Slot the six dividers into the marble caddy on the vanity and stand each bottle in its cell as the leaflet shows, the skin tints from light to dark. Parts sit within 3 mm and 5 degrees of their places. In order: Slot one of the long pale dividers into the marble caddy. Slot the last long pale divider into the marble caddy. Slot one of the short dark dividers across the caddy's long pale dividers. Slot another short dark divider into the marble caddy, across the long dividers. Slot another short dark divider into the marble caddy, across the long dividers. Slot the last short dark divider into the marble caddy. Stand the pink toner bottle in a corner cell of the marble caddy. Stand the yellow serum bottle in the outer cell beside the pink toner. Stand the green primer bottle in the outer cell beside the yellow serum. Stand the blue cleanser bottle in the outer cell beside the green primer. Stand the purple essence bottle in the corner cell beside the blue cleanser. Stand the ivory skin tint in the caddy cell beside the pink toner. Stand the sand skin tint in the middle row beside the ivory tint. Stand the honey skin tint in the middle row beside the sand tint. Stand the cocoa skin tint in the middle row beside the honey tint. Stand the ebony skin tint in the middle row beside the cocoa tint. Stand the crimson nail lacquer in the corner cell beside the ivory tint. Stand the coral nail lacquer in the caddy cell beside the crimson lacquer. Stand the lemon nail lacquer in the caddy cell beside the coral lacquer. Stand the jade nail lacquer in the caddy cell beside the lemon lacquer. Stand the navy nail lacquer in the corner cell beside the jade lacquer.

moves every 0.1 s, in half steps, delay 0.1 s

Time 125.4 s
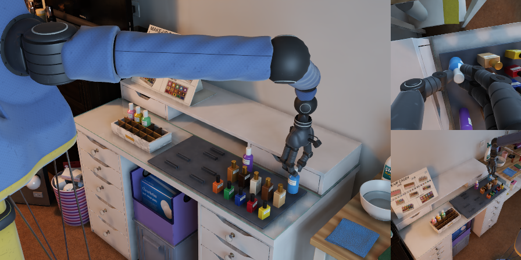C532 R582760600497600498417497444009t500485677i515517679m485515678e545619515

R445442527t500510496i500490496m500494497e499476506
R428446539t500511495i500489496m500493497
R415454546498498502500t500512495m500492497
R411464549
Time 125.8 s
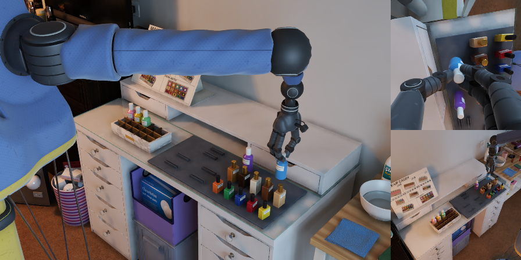C532 R569749607498600498418497443008t500485676i515517678m485514677e545613514

R408468551e498494540
R408474551500498502500e497488546
R408476553500498502500
R408478553
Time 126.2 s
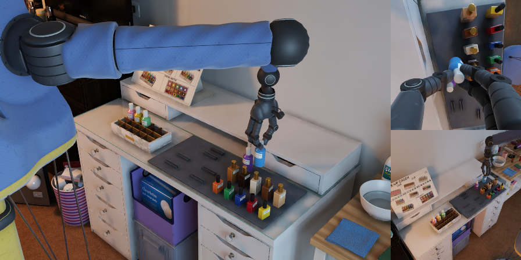C532 R550743619497600498418496442008t500485676i515517678m485514677e545610521

R408480553
R408484557500498502500
R409486561e491496571
R413490562
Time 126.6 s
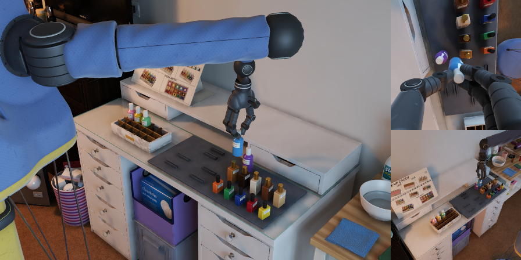C532 R530740632497600497419496442008t500485676i515517678m485514677e544610533

R413494564
R413498564498498502500
R415498566e480506582
R417500566e476504582
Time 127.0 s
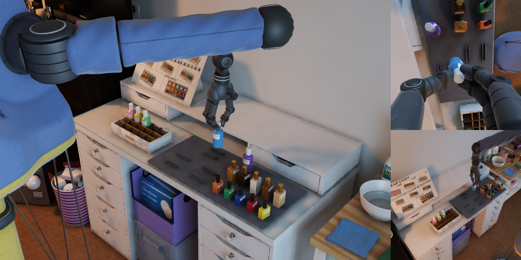C532 R512739647496600496419495441008t500485676i515517678m485514677e541610551

R417500566e474510580
R417498568502498502500e468512581
R417502566
R417502566500498500500
